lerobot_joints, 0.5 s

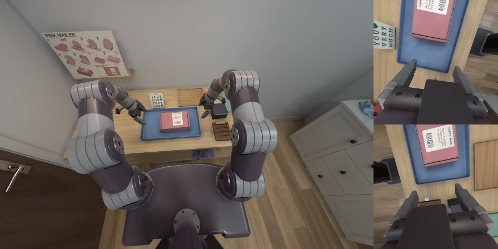R joints 1 34 32 72 24 42 -112, 526 -139 1008, 4 27 -96, 100 5 5, 94. L joints 15 27 43 70 23 43 -120, 498 248 1006, 7 -25 -96, -100 -6 -6, 94. Torso joints 818. Base. Camera 12 -4 1679, 52 -3 -85, -6 -100 0
{"right_j1.pos": 1.3, "right_j2.pos": 34.4, "right_j3.pos": 32.2, "right_j4.pos": 71.8, "right_j5.pos": 23.6, "right_j6.pos": 42.0, "right_j7.pos": -112.2, "right_grip.pos": 100, "left_j1.pos": 15.4, "left_j2.pos": 26.8, "left_j3.pos": 42.6, "left_j4.pos": 70.0, "left_j5.pos": 22.9, "left_j6.pos": 42.5, "left_j7.pos": -119.9, "left_grip.pos": 100, "t1.pos": 817.8, "forward.pos": 0.0, "left.pos": 0.0, "turn_left.pos": 0.0}

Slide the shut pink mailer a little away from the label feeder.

{"done": true}
